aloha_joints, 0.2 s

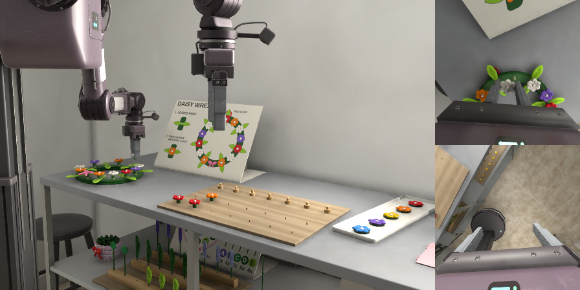R joints -31 120 23 122 -67 16 139, 393 -328 331, 0 0 -100, 0 -100 0, 110. L joints 1 7 83 83 -28 -91 -32, 162 623 68, 0 -1 -100, 38 -92 0, 31. Torso joints 850. Base. Camera 322 -1132 434, 9 98 -18, 100 -9 1
[0.023, 0.118, 1.441, 1.455, -0.496, -1.581, -0.553, 0.28, -0.536, 2.096, 0.400, 2.132, -1.161, 0.273, 2.431, 1.00, 0.850, 0.000, 0.000, 0.000]

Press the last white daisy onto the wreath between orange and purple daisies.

[0.002, 0.164, 1.551, 1.405, -0.530, -1.571, -0.627, 0.23, -0.537, 2.097, 0.400, 2.131, -1.161, 0.273, 2.431, 1.00, 0.850, 0.000, 0.000, 0.000]
